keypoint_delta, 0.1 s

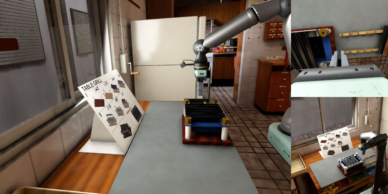R 264 269 932, 0 100 -1, 17 0 99, 9. Base. Camera 410, -1 29 96, 100 5 0

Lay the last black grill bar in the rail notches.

R508514548500500498502500506 B500500500
